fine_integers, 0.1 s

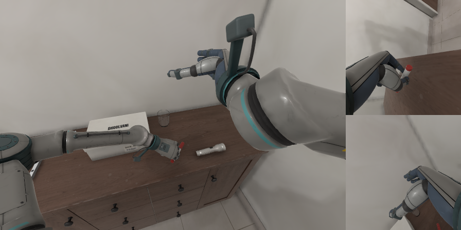R 459 47 520, 49 85 -21, 87 -47 13, 93, tips 15 -10 122, 21 103 119, 4 105 123, -13 105 119, -28 101 98. L 505 88 61, 46 -20 -87, 26 96 -8, 0, tips 15 -37 121, 16 -64 122, 7 -32 73, -8 -28 66, -17 -30 57. Camera 133 18 625, 76 16 -63, 21 -98 0
45906,4686,51993,-17400,-11615,-15071,9310,1482,-971,12204,2128,10338,11906,393,10506,12291,-1256,10536,11947,-2837,10149,9843,50484,8802,6074,3132,26143,-2005,0,1475,-3725,12108,1553,-6424,12242,677,-3165,7344,-797,-2810,6640,-1659,-3022,5735

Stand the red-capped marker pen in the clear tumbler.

45939,4679,51974,-17407,-11618,-15069,9310,1481,-970,12204,2128,10337,11907,393,10506,12291,-1256,10535,11947,-2838,10148,9843,51938,9355,8514,1776,26642,-2757,31,1586,-4605,11782,1684,-5487,12045,671,-3168,7231,-803,-2837,6347,-1610,-3028,5762
